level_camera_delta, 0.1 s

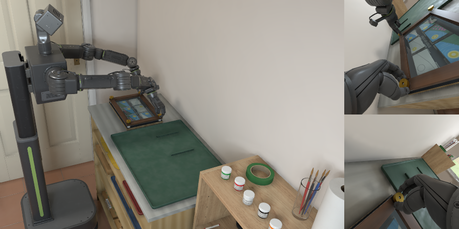R -14 1106 1799, 0 100 0, 72 0 -69, 17, tips 12 25 104, 20 55 105, 5 53 105, -9 36 47, -18 35 43. L -153 1105 2076, 0 100 0, -73 0 69, 17, tips 12 -25 104, 20 -54 105, 5 -55 105, -9 -36 47, -18 -35 43. Base. Camera 2000, 3 52 85, 100 -6 0

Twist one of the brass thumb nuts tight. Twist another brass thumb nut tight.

R501500501500488500487t500501500i501500500m501500500r500500500l501499500 L500500501500487500487t501500500i499500500m501500500r500501500l500500501 B500500500
